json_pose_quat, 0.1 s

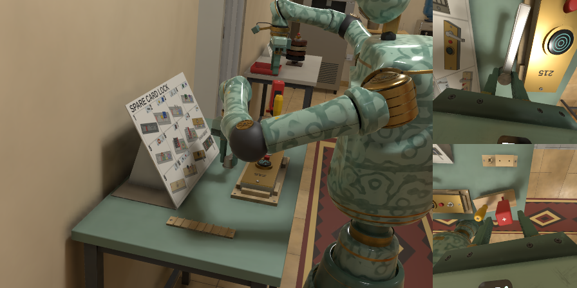R 393 -377 268, 0 0 -100, 25 -97 0, 54. L 444 52 74, 0 -1 -100, -98 19 0, 27. Base. Camera 208 1251 613, 21 -90 -37, -96 -26 8
{"right": {"position": [0.393, -0.377, 0.268], "rotation": [0.000, -0.992, -0.124, -0.001], "gripper": 0.054}, "left": {"position": [0.444, 0.052, 0.074], "rotation": [0.002, 0.637, -0.771, 0.002], "gripper": 0.027}, "base": [0.000, 0.000, 0.000]}

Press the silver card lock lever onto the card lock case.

{"left": {"position": [0.430, 0.028, 0.095], "rotation": [0.001, 0.557, -0.830, 0.002], "gripper": 0.019}}
